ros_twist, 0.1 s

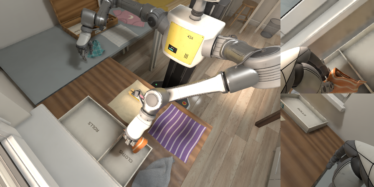R 520 -451 124, 0 0 -100, 96 26 0, 31, tips 13 18 134, 16 84 135, 7 47 80, -11 43 71. L 727 129 138, 0 0 -100, -100 -1 0, 1, tips 18 -46 132, 24 -63 135, 6 -63 135, -11 -60 132. Base. Camera 881 251 774, -46 -32 -83, -64 77 6

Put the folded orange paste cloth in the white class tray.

right_twist: {linear: {x: 0.000, y: 0.000, z: 0.000}, angular: {x: 0.00, y: 0.00, z: 0.00}}
right_gripper: {position: 0.031}
right_thumb: {thumb_x: 0.000, thumb_y: 0.000, thumb_z: 0.000}
right_index: {index_x: 0.000, index_y: 0.000, index_z: 0.000}
right_middle: {middle_x: 0.000, middle_y: 0.000, middle_z: 0.000}
right_ring: {ring_x: 0.000, ring_y: 0.000, ring_z: 0.000}
left_twist: {linear: {x: 0.027, y: 0.002, z: -0.082}, angular: {x: 0.02, y: 0.02, z: 0.06}}
left_gripper: {position: 0.000}
left_thumb: {thumb_x: 0.000, thumb_y: 0.000, thumb_z: 0.000}
left_index: {index_x: 0.000, index_y: 0.000, index_z: 0.000}
left_middle: {middle_x: 0.000, middle_y: 0.000, middle_z: 0.000}
left_ring: {ring_x: 0.000, ring_y: 0.000, ring_z: 0.000}
cmd_vel: {linear: {x: 0.000, y: 0.000}, angular: {z: 0.00}}
